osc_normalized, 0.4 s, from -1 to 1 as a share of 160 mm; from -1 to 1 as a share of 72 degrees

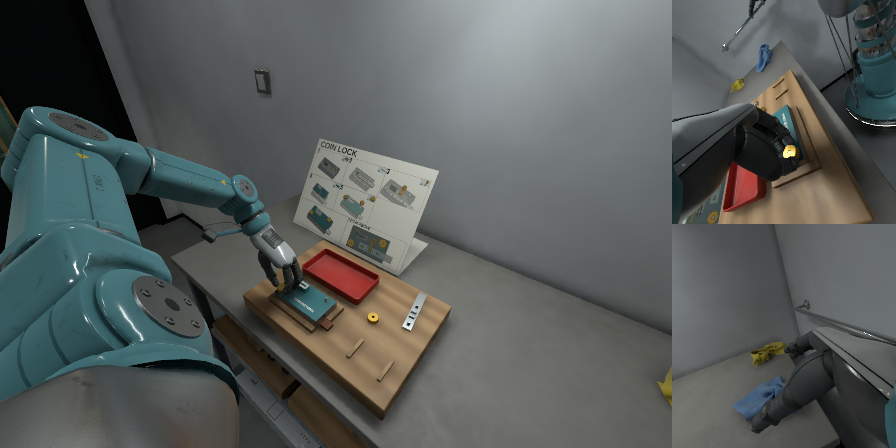R 425 -269 226, 36 77 -53, 92 -38 6, 96, tips 15 -12 123, 21 106 124, 4 106 125. L 299 531 87, 0 0 -100, -44 90 0, 17, tips 16 -32 123, 25 -63 125, 6 -63 125. Base. Head 55 34. Camera 124 72 569, 48 68 -55, 82 -58 0

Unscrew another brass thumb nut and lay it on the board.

[0.000, 0.000, 0.000, 0.000, 0.000, 0.000, -1.00, 0.000, 0.000, 0.000, 0.000, 0.000, 0.000, 0.000, 0.000, 0.000, 0.002, -0.002, 0.009, 0.001, -0.001, -0.308, 0.57, -0.006, 0.057, 0.013, 0.007, -0.048, 0.010, 0.000, -0.040, 0.008, 0.000, 0.000, 0.000, 0.000, 0.000]
